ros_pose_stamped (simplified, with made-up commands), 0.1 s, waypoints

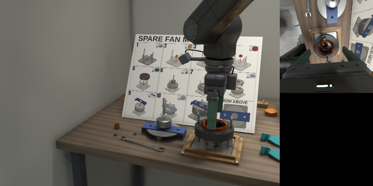R 306 255 93, 0 0 -100, 100 1 0, 110. Base. Camera -423 157 383, 88 37 -30, 38 -92 -2
pose: {position: {x: 0.3057, y: 0.2549, z: 0.0926}, orientation: {x: -0.704, y: -0.710, z: -0.001, w: 0.001}}
gripper: {position: 0.1096}
base: {forward: 0.0000, left: 0.0000, turn_left: 0.000}

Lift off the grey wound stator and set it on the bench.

pose: {position: {x: 0.3057, y: 0.2549, z: 0.0846}, orientation: {x: -0.703, y: -0.711, z: -0.001, w: 0.004}}
base: {forward: 0.0003, left: -0.0001, turn_left: 0.000}
